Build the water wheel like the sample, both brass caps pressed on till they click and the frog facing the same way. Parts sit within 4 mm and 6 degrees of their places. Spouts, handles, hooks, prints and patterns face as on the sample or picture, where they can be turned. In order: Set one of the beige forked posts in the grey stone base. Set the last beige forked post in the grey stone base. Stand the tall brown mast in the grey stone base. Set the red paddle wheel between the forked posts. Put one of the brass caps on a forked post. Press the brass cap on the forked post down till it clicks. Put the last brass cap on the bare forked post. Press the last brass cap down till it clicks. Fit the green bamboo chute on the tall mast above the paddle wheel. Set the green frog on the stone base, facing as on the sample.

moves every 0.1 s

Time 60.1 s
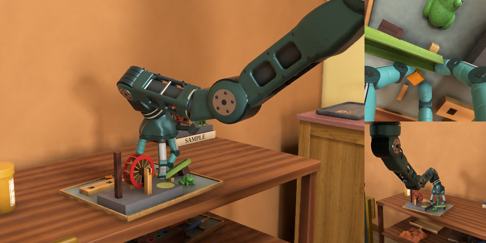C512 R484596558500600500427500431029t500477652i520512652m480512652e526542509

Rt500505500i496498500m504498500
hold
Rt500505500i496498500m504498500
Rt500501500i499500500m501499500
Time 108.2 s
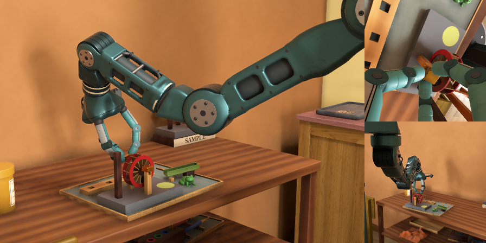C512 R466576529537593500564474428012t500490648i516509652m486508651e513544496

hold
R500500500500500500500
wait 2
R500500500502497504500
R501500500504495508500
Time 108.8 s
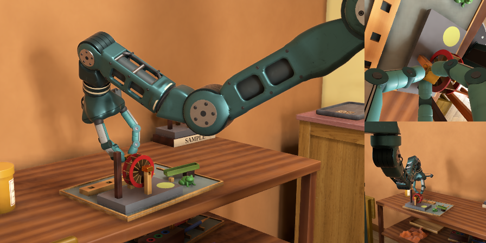C512 R466576529535594501566476428012t500490648i516509652m486508651e514545495

R501502500
R501503500501499502500
R500503500
R500503500
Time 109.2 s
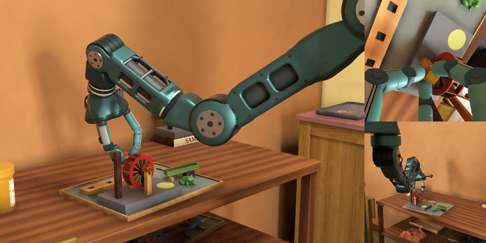C512 R466577529530595505569482430012t500490648i516509652m486508651e516549494

R501501500
R503500500
R505499500
R505500500500500501500
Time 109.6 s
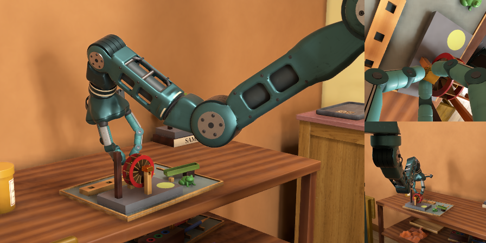C512 R467577529530595505569482430012t500490648i516509652m486508651e517550494

R504500500500500505500
R503500500500500508500
R502500500500500508500
R502501500499500506500
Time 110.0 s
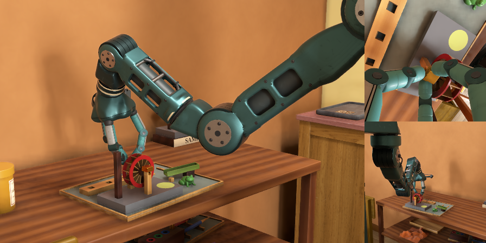C512 R468577529521598505571488430012t500490648i516509652m487508651e520554494

R501502501499500506500
R501502501500500507500
R502502500500500510500
R503501499499501512500
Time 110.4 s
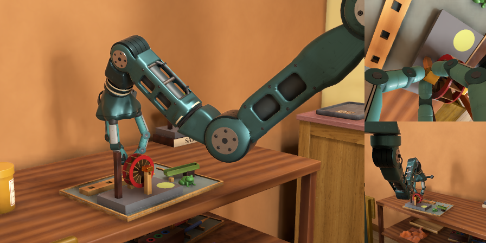C512 R468577529511599504571496430012t500490648i516509652m487508651e524558494

R502501499499501513500
R501502500499500511500
R501501500500500507500
hold
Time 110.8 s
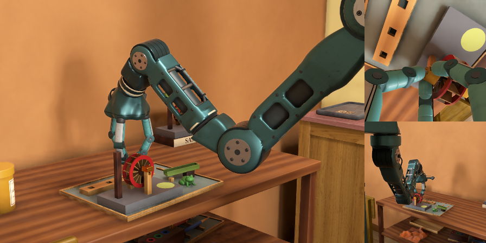C512 R468577529495600503571506430012t500490648i516509652m487508651e530563494

R500501500500500500500
hold
hold
Rt500498501i492495496m507496497
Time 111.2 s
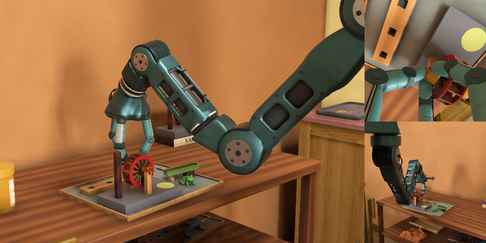C512 R468578529495600503571506430012t500490648i516509652m487508651e530563494

Rt500493503i497498499m500500499
Rt500488504i502501501m495503501
Ri503502501m495503501
Ri503502501m495503501
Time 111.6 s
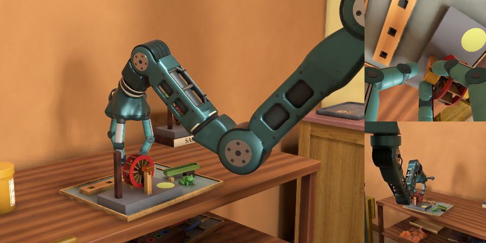C512 R468578529495600503571506430023t500480652i517510652m482510652e530563494

Ri502501500m498501500
Rt500499500
hold
hold
R500494500
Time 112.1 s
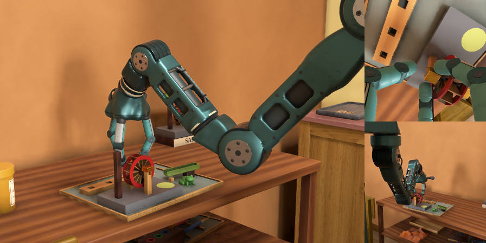C512 R468577529495600503571506430027t500478652i519511652m481511652e530563494

R500489500t500502500i498499500m502499500
R500489500t500505500i496498500m504498500
R501494499499500499500
R502498499499500498500t500505500i496497500m504498500
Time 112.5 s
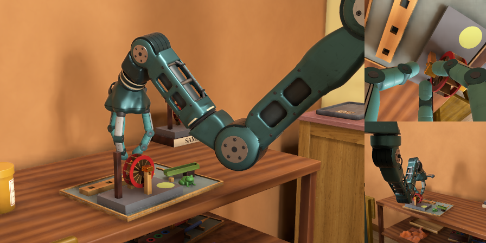C512 R468574529496600503571505430020t500483652i516509653m484509652e528561495

R502499499498500498500t500505500i496497500m504498500
R502500498498500498500i496497500m504498500
R502499499499500498500t500505500i495497500m504498500
R502500499499500498500t500505500i495497500m504498500
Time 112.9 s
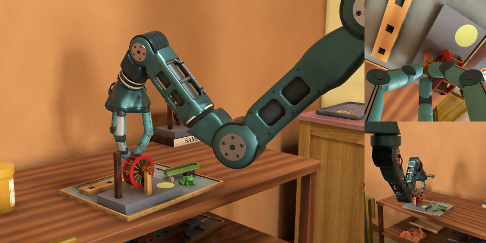C512 R469574528499600501571501430009t500488652i511506653m488507652e528560495

R502501499i495497500m504498500
R501502499t500505500i495497500m504498500
R501502499t500505500i495497500m504498500
R500503500m504498500
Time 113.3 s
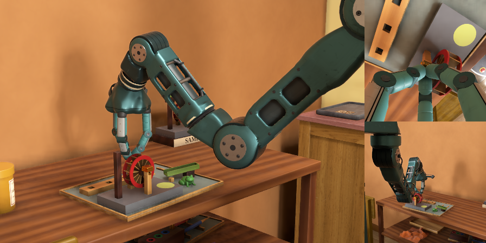C512 R470574528500600500571500430001t500492653i507504654m491505653e528561495

R500504500m505497500
Rt500504498i494497497m504498498
R500503500t500506497i492496496m506497497
R500507500
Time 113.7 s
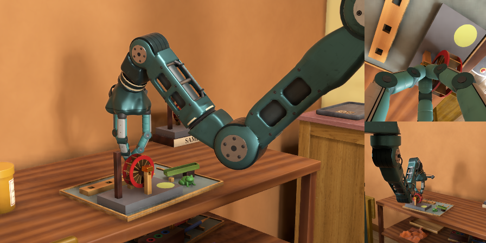C512 R470575528499600500571501430000t500493653i506504654m493504653e528561495

R500510499m505497497
R500513499
R500514499499500499500
R500515499i494497497
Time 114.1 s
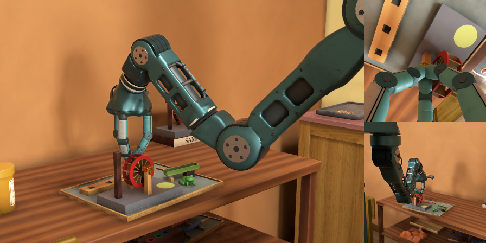C512 R470575528499600501571501430000t500493653i506503653m493504653e529561495

Rt500505497
hold
hold
R499507499t500504498
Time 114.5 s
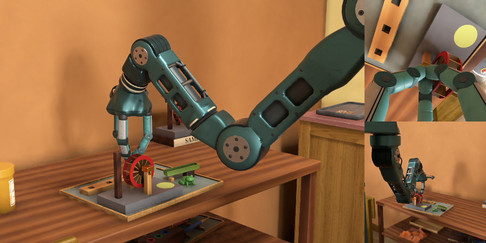C512 R470576528499600501571501430000t500493653i506504653m493504652e529561495

R499499499i495497498
R500491501500503499500t500496499i502501499m498501499
R503483504500506500500t500482500i515509500m487508500
R509484510500512500500t500477500i523514500m479512500
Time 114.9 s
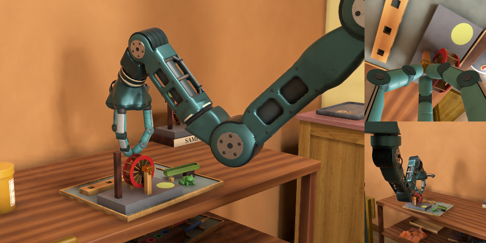C512 R471571529500600500567500426014t500483653i513507652m487507652e527560495

R514491516500516500500t500477500i522513500m480511500
R516499519500519500500m487507500
R516502520500519500500i506503500
R517504520500519500500
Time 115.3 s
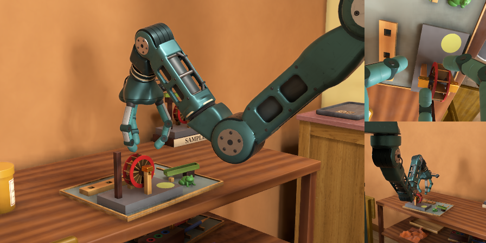C512 R477571536500600500545500411052t500465652i530518653m471517652e527559498

R518505519500519500500
R517506519500519500500t500501500i499500500
R517507519500519499500
R517507519500519499500
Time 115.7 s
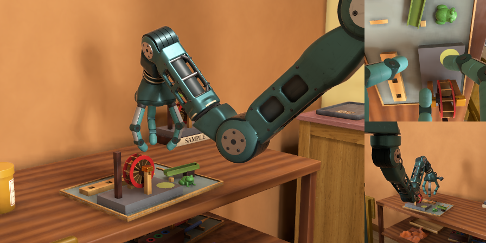C512 R484573544500600500519500402052t500466652i530518653m471517652e530560501

R517507519500519500500
R516507519500519500500
R516508519500520500500
R516508519501520499500
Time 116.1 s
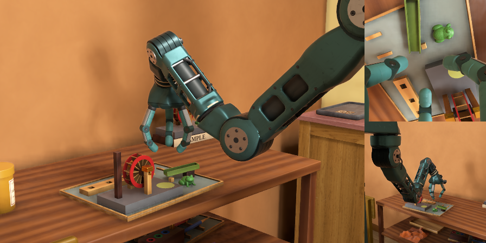C512 R491576552499600500491499400052t500466652i530517653m471517652e532560505

R516509518501519499500
R516510518500519500500
R515511518500519500500
R515512517500519500500
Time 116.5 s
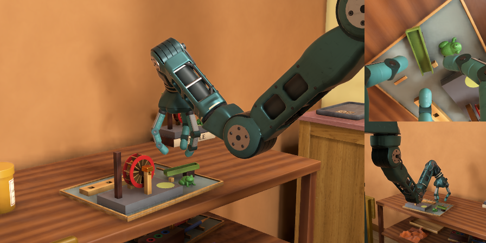C512 R498581560500600500464500407052t500466652i530517653m471517652e534559508

R514513516500518500500
R511513512500516500500
R507512508500513500500
R504507504
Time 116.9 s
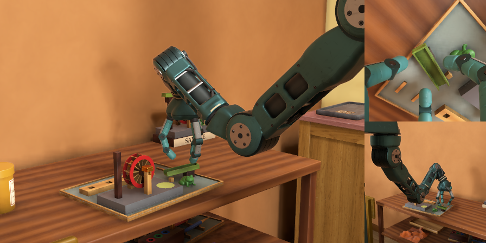C512 R502586564500600500445499416052t500466652i530517653m471517652e536559511

hold
R500500500
R500500500500500499500
hold
hold
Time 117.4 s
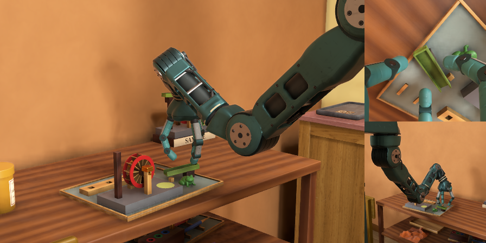C512 R502586564500600500445500416052t500466652i530517653m471517652e536559511

R500504500
R500509500
R500512500
R500513500500500501500
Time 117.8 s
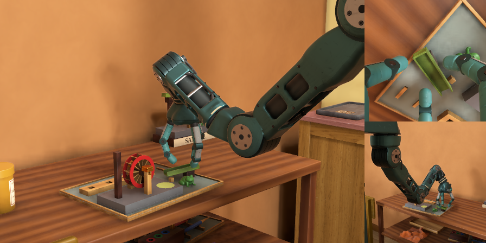C512 R502589564500600500445500416052t500466652i530517653m471517652e537560510

R500511500
R500508500
R500505500
hold
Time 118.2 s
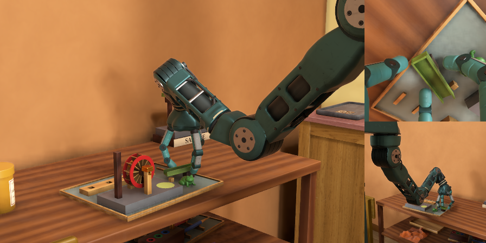C512 R502592564500600500445499416052t500466652i530517653m471517652e538561510

hold
Rt500503500i497498500m502499500
Rt500508500i492495500m507496500
Rt500501500i498499499m502499500
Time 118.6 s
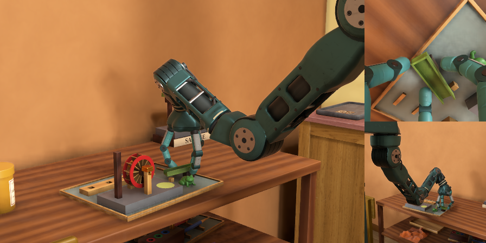C512 R502593564500600500445499416043t500470652i526515653m474515652e538561509

Rt500506498i492495497m508495497
Rt500503500i496498500m503499500
Rm503498501
Rt500502501i498499501
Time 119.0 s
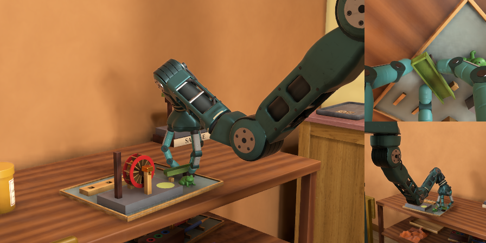C512 R502593564500600500445499416035t500474652i522513653m478513653e538561509

Rt500501500m502499500
Rt500507498i490494496m509495496
Rt500512495i484491492m515491492
Rt500513495i482490491m516491492
Ri483490491
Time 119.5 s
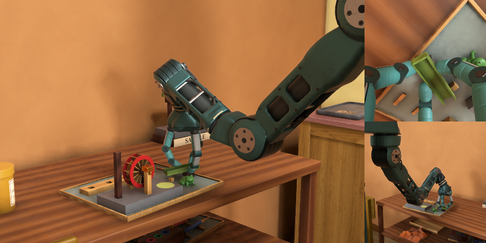C512 R502593564500600500445499416025t500480650i521512652m483510650e538561509

Rt500507497i484491492m511494495
Rt500505498i485491493m509495496
Rt500503499i486492494m507496497
R500499500t500502499i488493494m506497497
R500497500t500502499i488493495
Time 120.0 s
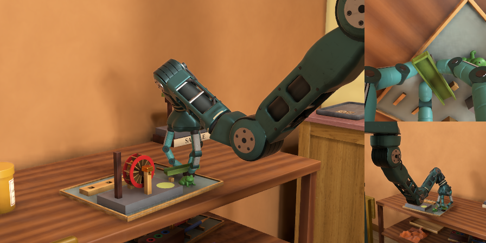C512 R502592564500600500445499416025t500481650i521512652m483510650e538561509

R500492500t500502499i489494495m505498498e500493500
R500487500t500502499e500487499
R500482500m505498498e500481499
R500479499e500479500
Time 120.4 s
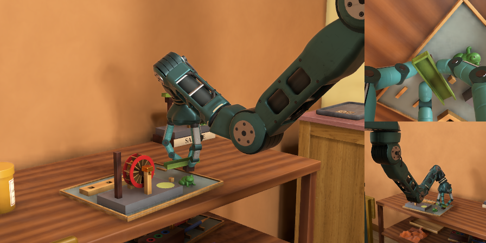C512 R502587564500600500445500416026t500480650i521512652m483510650e538556510

R500474500i488493495m506497498e499477500
R500474500i488493494m506497497e499477501
R500476500e500478500
R500477500m506497497e500478500
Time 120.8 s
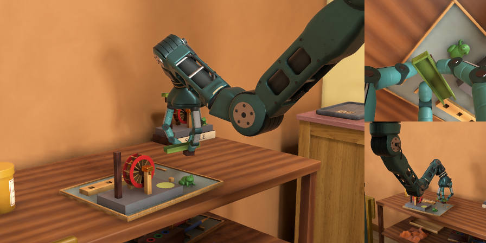C512 R502577564500600500445500416026t500480650i521512652m483510650e537547510

R500478500i488493495m506497497e500478500
R500479500t500503499i487492494m507497497e500479500
R500480500m507497497e500480499
R500480500m507497497e500480499
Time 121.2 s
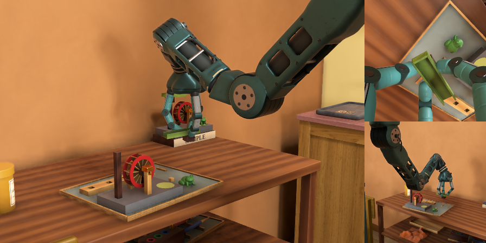C512 R502568564500600500445500416025t500480650i521512652m483510650e537538510

R500479500m507497497e500479500
R500479500e500479500
R501480500m507497497e500479500
R501479500m507497497e500479499
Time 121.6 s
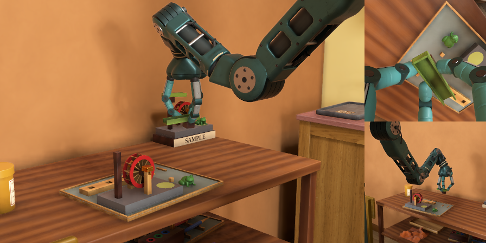C512 R502560564500600500445500416025t500480650i521512652m483510650e537530510

R500478500m507497497e500478500
R500478500i488493495m507497497e500478500
R500478500m507497497e500478500
R500479500m507497497e500478500
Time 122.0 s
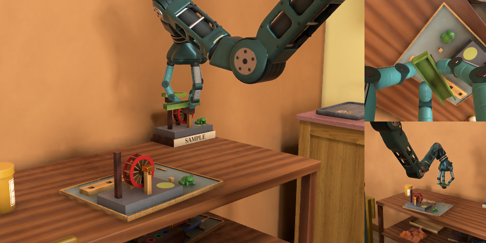C512 R502551564500600500445500416025t500480650i521512652m483510650e537521510

R500478500m507498497e500478500
R500478500m507498497e500478500
R500478500m506498498e500478500
R500480500m506498498e500479499
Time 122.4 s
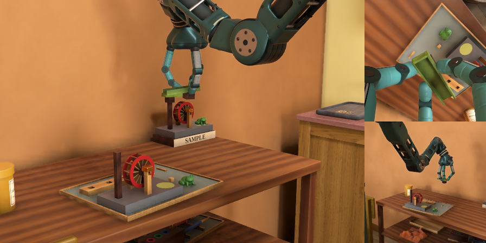C512 R502542564500600500445499416025t500480650i521512652m483510650e537511510

R500483500m506498498e501480499
R500488500t500502499m507498497e501484498
R500494500m507498497
Ri489494495m506498497
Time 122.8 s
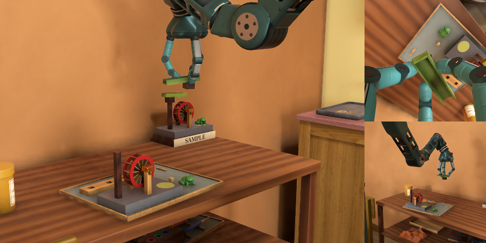C512 R502536564500600500445500416026t500480650i521512652m483510650e538505509

Ri488493495m506498497
Rm507498497
Rt500503499i487492494m507498497
Rm508498497
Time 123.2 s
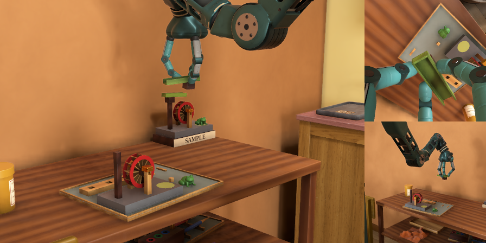C512 R502537564500600500445499416025t500480650i521512652m483510650e538505509

R500500498501502502500m508498497
R499501495503506505500m508498497
R497502492505509509500m507498497
R496502491506512512500i488493495m507498497
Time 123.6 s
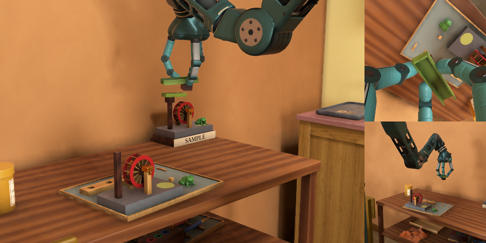C512 R501537562491599505438498422025t500480650i521512652m483510650e539508507

R496503490506513513500m507498497
R496504490505514514500m507498498
R495504489504513514500m507499498
R495504489503513514500t500502499m507499497
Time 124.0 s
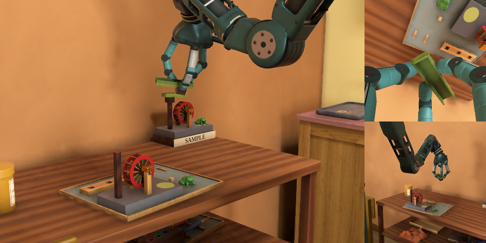C512 R498539558474595516425490435026t500480650i521512652m483510650e544513502

R495503489503513515500m507499497
R496504489502513515500i489493495m507499497
R496504489502513515500m506499497
R495504489501513516500i487493494m507499497
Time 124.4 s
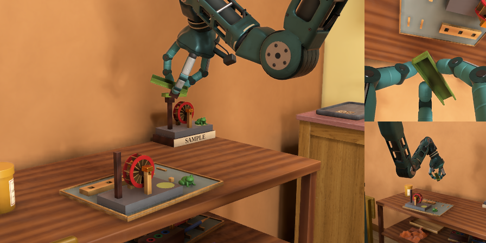C512 R496540554458587525418475449026t500480650i521512652m483510650e550518496

R494504489500512516500t500503499m508498497
R495505489499512516500i486492494m508498497
R495505489498512516500t500504498m509498496
R494504488497512516500m509498497
